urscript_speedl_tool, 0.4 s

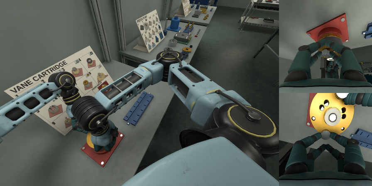R -122 460 139, 0 100 0, 20 0 98, 17, tips 18 -16 130, 19 17 130, -19 6 130, -19 -4 131. L -224 469 202, 25 88 -39, 85 -1 53, 0, tips 19 4 129, 19 -5 130, -19 -16 130, -19 17 130. Base. Camera 574, 0 76 65, 100 0 0

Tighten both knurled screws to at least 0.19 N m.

speedl(in_tool([0.000, 0.000, 0.000, 0.00, 0.00, 0.00]), a=5) # right
rq_move(249) # right
set_thumb([0.000, 0.000, 0.000]) # right
set_index([0.000, 0.000, 0.000]) # right
set_middle([0.000, 0.000, 0.000]) # right
set_ring([0.000, 0.000, 0.000]) # right
speedl(in_tool([-0.001, 0.010, 0.001, 0.25, 0.00, 0.47]), a=5) # left
rq_move(255) # left
set_thumb([0.000, 0.000, 0.000]) # left
set_index([0.000, 0.000, 0.000]) # left
set_middle([0.000, 0.000, 0.000]) # left
set_ring([0.000, 0.000, 0.000]) # left
set_base([0.000, 0.000, 0.000])
